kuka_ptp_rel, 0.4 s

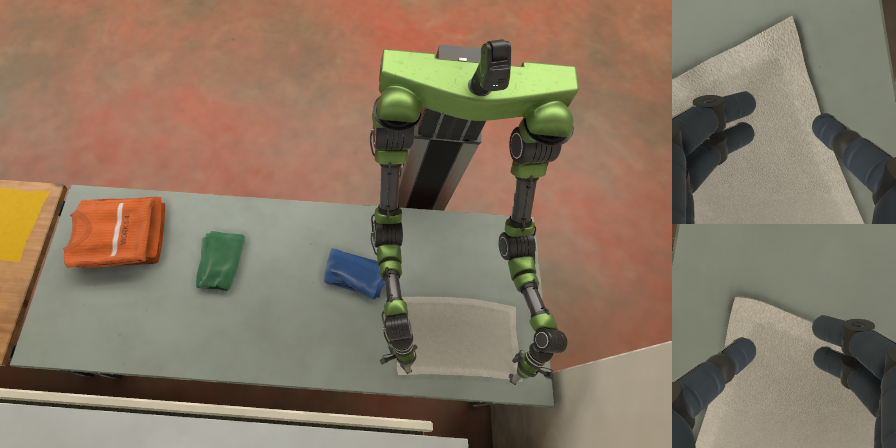R joints -8 30 74 16 -67 155, 699 -103 894, -1 0 -100, -85 -53 1, 37, tips 0 -28 145, 12 27 147, -12 27 146. L joints 12 30 74 25 -72 140, 694 308 891, 0 0 -100, 90 -44 0, 38, tips 0 28 146, 12 -27 146, -12 -27 147. Torso joints 638. Base. Camera 961 -328 2599, -40 -3 -91, -10 99 2

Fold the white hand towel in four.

R: PTP_REL {A1 -1.91, A2 1.60, A3 -7.64, A4 -1.13, A5 7.05, A6 1.74}
R: GRIP(37.4)
L: PTP_REL {A1 1.21, A2 0.11, A3 -4.40, A4 0.43, A5 3.98, A6 -1.49}
L: GRIP(37.9)
